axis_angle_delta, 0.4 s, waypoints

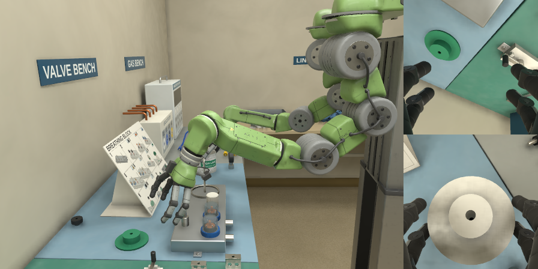R 575 -350 936, 54 -18 -82, -32 -95 0, 104, tips 18 -62 148, 18 58 148, -18 59 148, -18 -58 148. L 554 324 1001, 48 13 -87, -58 79 -20, 96, tips 18 56 147, 18 -56 147, -18 -56 146, -18 56 146. Base. Camera 269 1069 1407, 22 -94 -25, -98 -21 -3

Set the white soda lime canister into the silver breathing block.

right position: 0.0 0.0 -0.6; gripper: 11.4; thumb: 0.0 -0.3 -0.2; index: 0.0 0.7 -0.2; middle: 0.0 0.6 -0.1; ring: 0.0 -0.7 -0.2
left position: 0.0 0.0 0.0; gripper: 9.6; thumb: 0.0 -0.1 0.0; index: 0.0 0.0 0.0; middle: 0.0 0.0 0.0; ring: 0.0 0.0 0.0
base: 0.0 0.0 0.0
